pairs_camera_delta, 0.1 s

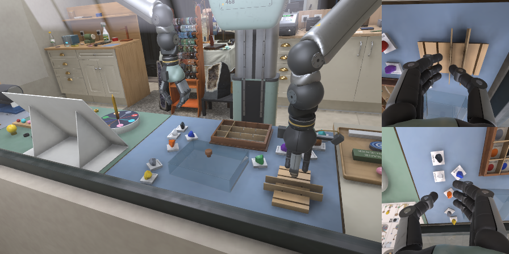R -61 -101 976, 8 89 45, 91 12 -40, 30, tips 0 -24 145, 23 23 147, 0 23 147, -23 23 147. L 292 116 692, 13 83 54, -46 53 -71, 13, tips 0 16 145, 23 -15 147, 0 -14 146, -23 -14 147. Base. Camera 1310, -9 -89 -45

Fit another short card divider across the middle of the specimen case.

R: position x=+0 y=+0 z=+0 grip=+1 thumb thumb_x=+0 thumb_y=+0 thumb_z=+0 index index_x=+0 index_y=+0 index_z=+0 middle middle_x=+0 middle_y=+0 middle_z=+0 ring ring_x=+0 ring_y=+0 ring_z=+0 | L: position x=+5 y=+5 z=-11 rotation rx=-0.3 ry=-3.1 rz=-1.6 grip=-1 thumb thumb_x=+0 thumb_y=+0 thumb_z=+0 index index_x=+0 index_y=+0 index_z=+0 middle middle_x=+0 middle_y=+0 middle_z=+0 ring ring_x=+0 ring_y=+0 ring_z=+0 | base forward=+0 left=+0 turn_left=+0.0
